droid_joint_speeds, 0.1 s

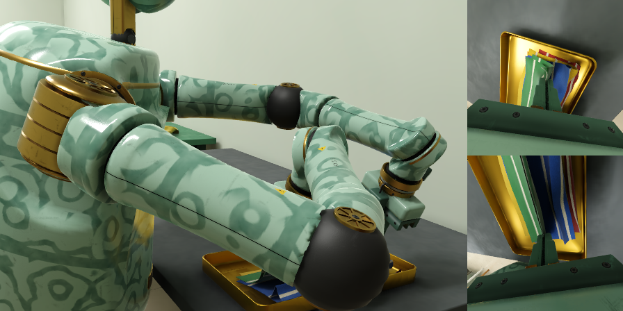R joints 83 31 -77 121 -123 96 31, 383 -24 71, -17 35 -92, 40 -83 -38, 3. L joints 102 0 -98 58 140 -134 -46, 557 60 72, -18 36 -92, 41 -82 -40, 2. Torso joints 218. Base. Camera 247 -804 400, 6 98 -20, 100 -6 3

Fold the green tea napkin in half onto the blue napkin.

[-0.14, 0.20, 0.05, 0.02, 0.05, -0.16, -0.16, 0.97, -0.10, -0.33, -0.02, -0.53, -0.07, -0.11, -0.19, 0.97, 0.000, 0.000, 0.000, 0.00]
